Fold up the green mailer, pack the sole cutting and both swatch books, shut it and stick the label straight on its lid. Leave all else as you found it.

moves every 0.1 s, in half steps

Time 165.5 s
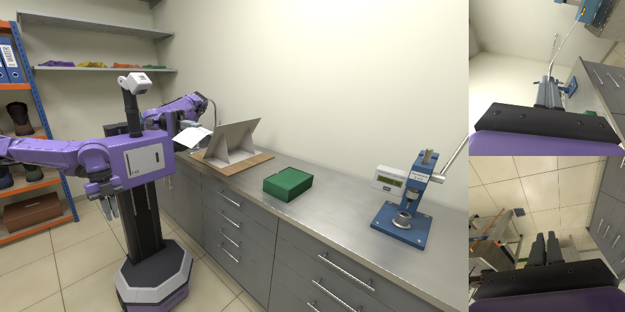C522 R400615390517597482572500569009e308562409 L469545422585500448500600500000e453539529

B498500477
L503500503 B499500488
R504500502 L505500504 B502500497
R504500500 B508500502
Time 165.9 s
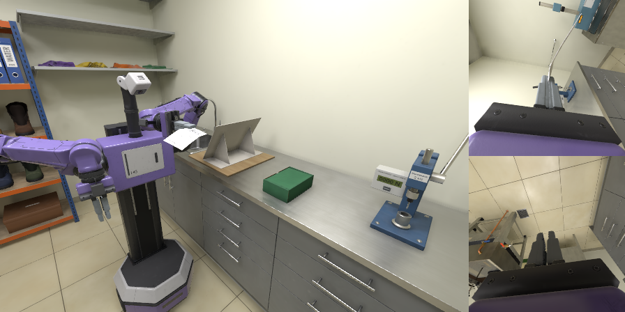C522 R396614389517597481574500567009e303562412 L466545419584500445500600500000e453539526

B517500504
B527500504
B537500506
B545500507
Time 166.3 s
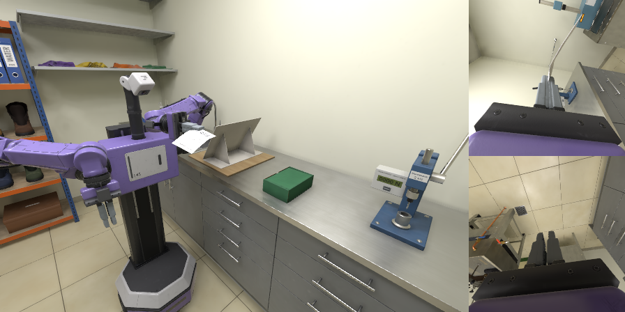C522 R406614381517597481574500568009e312562404 L476545411584500446501600500000e460539520

B552501508
B558501508
B563501508
B567501508
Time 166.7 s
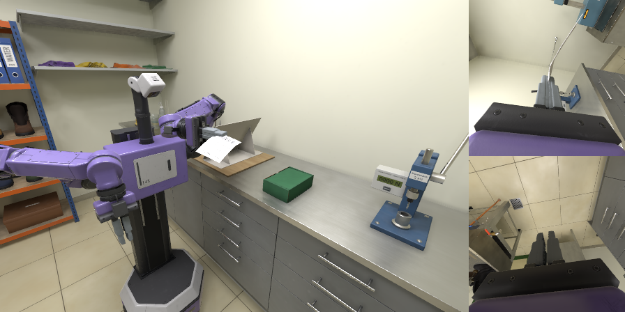C522 R427614363518597482572500570009e331562385 L496545396586500448500600500000e476539505

B570501509
B572501509
B572501509
B571501509
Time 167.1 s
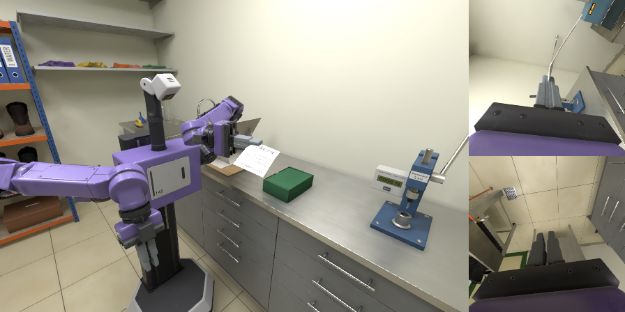C522 R452615343518597482570500572009e355562362 L520545377587500451500600500000e497539486

B568500508
B565500508
L497498501 B560500509
B554500509
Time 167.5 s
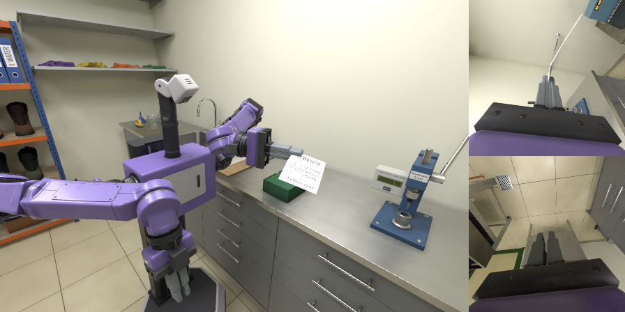C522 R472615327518597483568500573009e378562342 L539546363588500453500600500000e517539469

B546500507
B538500506
B530500505
B521500503
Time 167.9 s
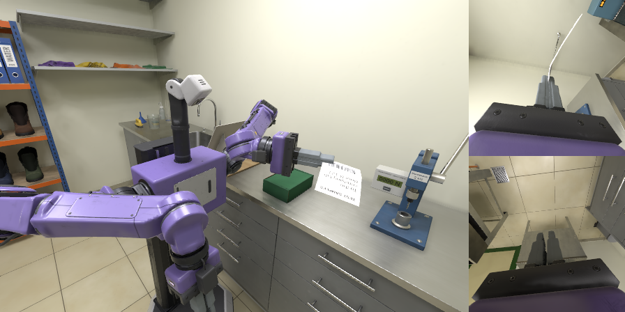C522 R488615316518597483567500574009e392562330 L555546353589500454500600500000e529539459

B511500502
B503500503
B500500509
B499500519
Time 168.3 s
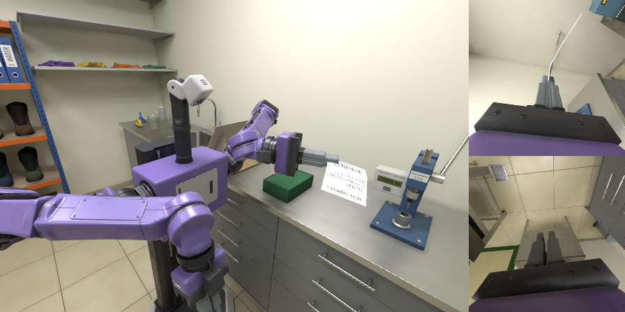C522 R490614316519597483566500576009e396562327 L556545354590500456501600500000e531539458

B499500530
L506502501 B499500540
R504500502 B500500549
L502500505 B500500557
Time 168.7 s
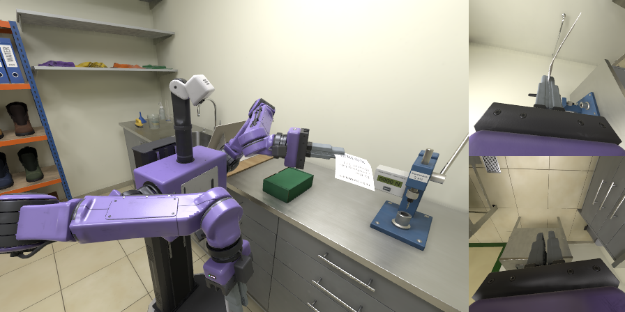C522 R506615323521597486556500583009e408562323 L567545369595500467500600500000e528539468

R503498503 B499500564
B499500571
B499500576
B499500580
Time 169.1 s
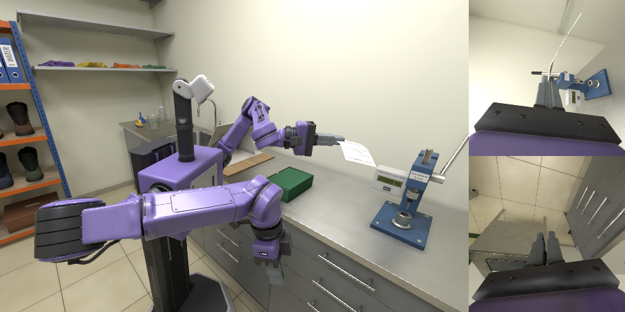C522 R530614339523597490537500593009e433561319 L580545397599500488500600500000e522539485

L501500503 B498500582
R499500502 B498500584
L499498502500498500500 B499500584
B499500582
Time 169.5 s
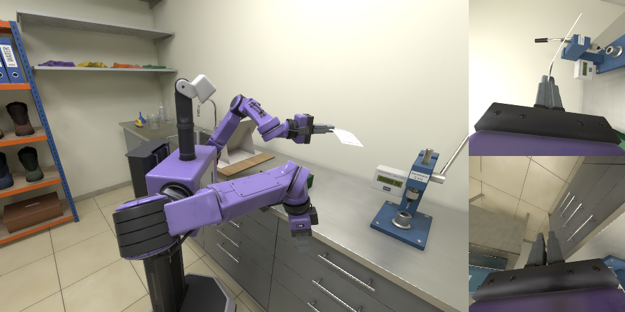C522 R552614364525597496514500599009e463561321 L586545432599500513500600500000e509539503

L500500500 B499500579
B499500575
B499500570
B499500564
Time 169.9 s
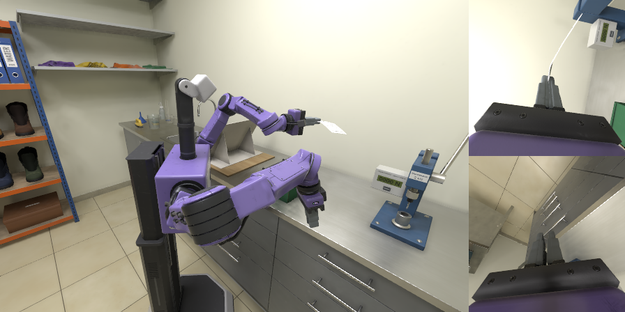C522 R566615389525597502492500600009e489561328 L585545463594500534500600500000e494539516

B499500556
R499500497 B499500548
L502500496 B499500538
B500500529
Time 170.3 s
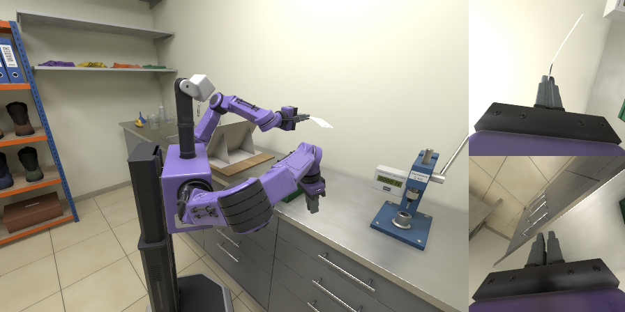C522 R572615406525597505479500598009e505561336 L581545482589500546500600500000e482539523

B500500518
R499500497 B500500508
R500500496 L500500496500502500500
hold
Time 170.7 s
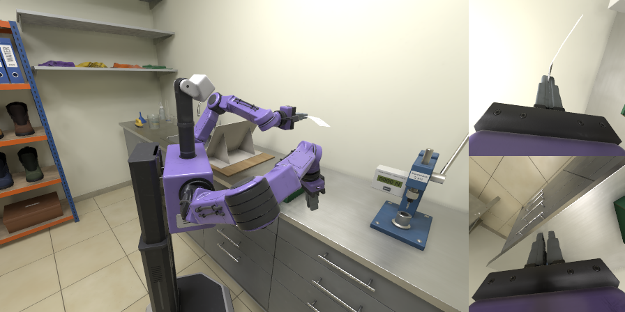C522 R573615408525597506477500597009e509562338 L580545484588500548500600500000e480539524

hold
hold
L501500503
hold
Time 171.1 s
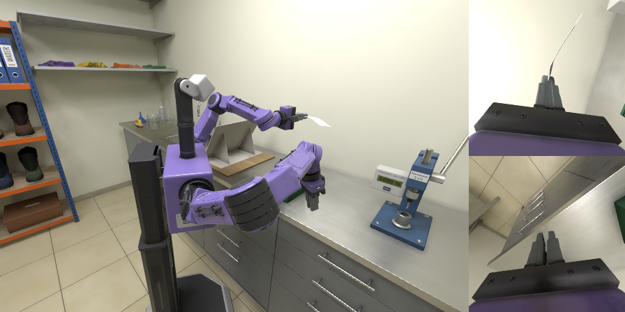C522 R573615408525597506477500597009e508562338 L580545484588500547500600500000e480539524

hold
hold
R519498511501514503500 L483546508502496501500
R541496522503530508500 L469592515504492502500
R558496532504544511500 L457630523503488503500
